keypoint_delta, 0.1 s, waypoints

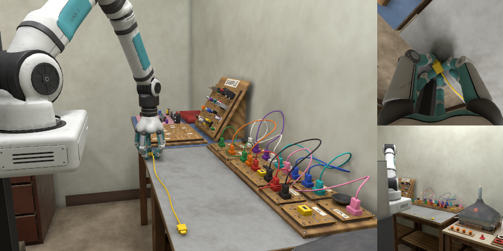R -143 357 1101, 0 100 1, 26 1 -97, 43, tips 0 -30 146, 14 -1 141, 18 24 146, -17 24 147, -15 -2 142. Base. Camera 373, 0 22 98, 100 0 0

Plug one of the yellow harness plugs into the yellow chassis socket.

R503496496498500505498500495t500500500i483500489m500500500r500500500l518502488 B500501500
